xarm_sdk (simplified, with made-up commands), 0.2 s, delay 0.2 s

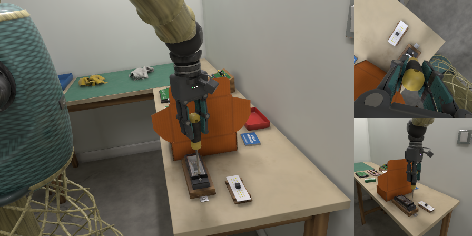R 557 -176 220, 1 1 -100, -95 -32 -1, 31. Camera 456 -809 549, 9 90 -42, 98 -15 -12
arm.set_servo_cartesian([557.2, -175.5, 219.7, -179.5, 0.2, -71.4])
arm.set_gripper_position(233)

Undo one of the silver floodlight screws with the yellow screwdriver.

arm.set_servo_cartesian([557.9, -175.0, 219.7, -179.9, 0.4, -120.0])
arm.set_gripper_position(163)
